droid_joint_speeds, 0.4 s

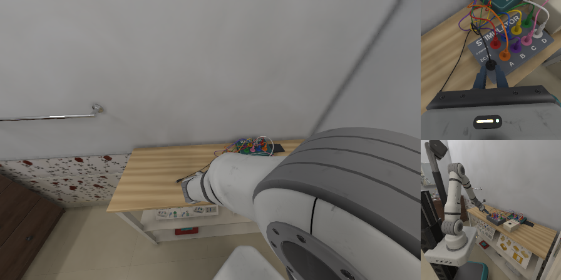R joints -85 20 129 -75 40 133, 233 439 95, 64 20 -75, 28 -96 -2, 20. Torso joints 406. Base. Head 46 43. Camera -19 210 663, 51 52 -68, 72 -69 0

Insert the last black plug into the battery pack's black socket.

[0.04, -0.54, -0.25, 1.49, 0.23, -1.37, 0.75, 0.000, 0.000, 0.000, 0.000, 0.00, 0.00]
